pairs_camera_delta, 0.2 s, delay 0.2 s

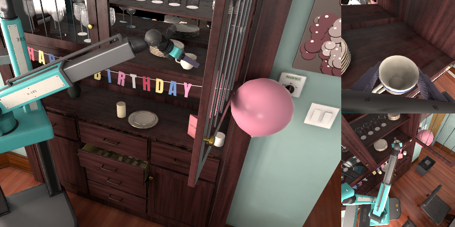R 103 -265 1389, 67 25 70, 53 51 -68, 83. Camera 1948, 6 -82 -57

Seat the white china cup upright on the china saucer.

position x=-31 y=+14 z=-29 rotation rx=+0.1 ry=-1.9 rz=-1.3 grip=-10
